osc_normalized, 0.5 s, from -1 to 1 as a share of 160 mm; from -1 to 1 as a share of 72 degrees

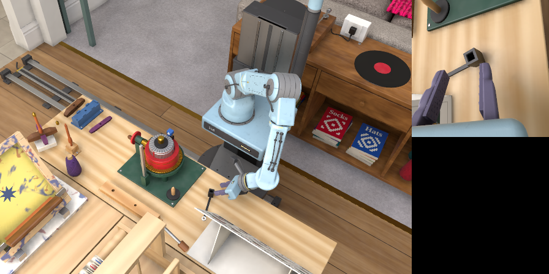R 454 190 59, 28 -74 -61, -95 -14 -27, 42. Base. Camera 1235 607 1423, -53 -35 -77, -59 81 4

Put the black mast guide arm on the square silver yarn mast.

[-0.027, 0.006, -0.035, -0.251, 0.135, 0.126, -0.17, 0.000, 0.000, 0.000]
